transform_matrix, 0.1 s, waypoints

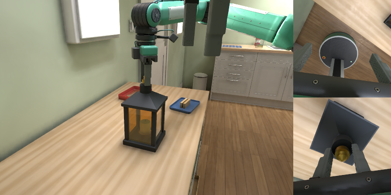R 639 -275 244, 0 0 -100, -20 98 0, 36. L 576 51 403, 0 0 -100, 0 -100 0, 110. Camera 686 373 434, -7 -93 -37, -100 7 1
right matrix: -0.981 -0.196 -0.002 0.639 -0.196 0.981 0.000 -0.275 0.002 0.000 -1.000 0.244; gripper: 0.036
left matrix: 1.000 0.001 -0.002 0.576 0.001 -1.000 0.001 0.051 -0.002 -0.001 -1.000 0.403; gripper: 0.110

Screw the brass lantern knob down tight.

right matrix: -0.784 -0.620 -0.002 0.639 -0.620 0.784 0.000 -0.274 0.002 0.001 -1.000 0.244
left matrix: 1.000 0.000 -0.001 0.576 0.000 -1.000 0.001 0.051 -0.001 -0.001 -1.000 0.403
